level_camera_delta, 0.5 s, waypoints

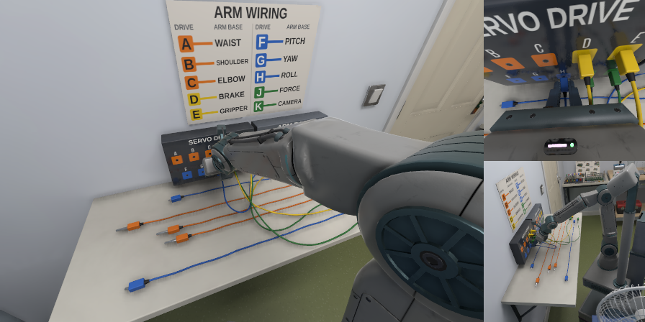R -75 395 498, -23 74 63, 94 1 33, 15. Base. Head 6 36. Camera 464, 0 58 81, 100 0 0

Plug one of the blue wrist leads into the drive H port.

R495501513501500500485 B500500500
